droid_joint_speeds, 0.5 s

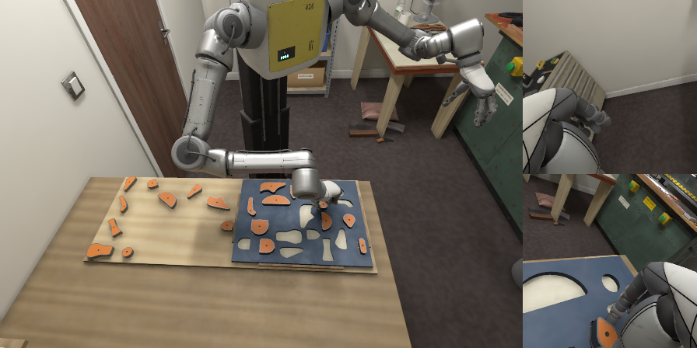R joints 30 45 -52 109 74 -59 -39, 506 -134 923, -1 0 -100, -1 100 0, 15, tips 15 29 134, 16 72 135, 7 48 69, -11 46 61. L joints 23 54 -17 129 40 -91 46, 582 340 1162, 0 0 -100, -100 0 0, 104, tips 9 10 133, 25 -112 135, 6 -113 135, -11 -113 131. Torso joints 915. Base. Camera 892 -568 1737, -58 30 -75, 51 86 -6

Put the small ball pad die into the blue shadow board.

[0.00, 0.00, 0.00, 0.00, 0.00, 0.00, 0.00, 0.80, 0.001, -0.013, 0.000, 0.000, 0.011, 0.000, 0.000, -0.001, 0.003, 0.000, -0.001, 0.003, 0.00, 0.00, 0.00, 0.00, 0.00, 0.00, 0.00, 0.00, 0.000, 0.000, 0.000, 0.000, 0.000, 0.000, 0.000, 0.000, 0.000, 0.000, 0.000, 0.000, 0.000, 0.000, 0.000, 0.000]
